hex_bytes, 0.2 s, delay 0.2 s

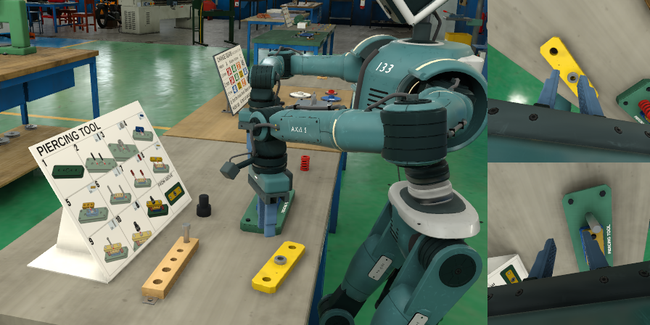R 54 445 1296, 0 100 0, 97 0 -24, 40. L 56 460 909, 1 100 0, -28 1 96, 28. Base. Camera 574, 1 34 94, 100 -3 0

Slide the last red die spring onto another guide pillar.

9F27698418017F37FEA20800800800800800800BE4800800800
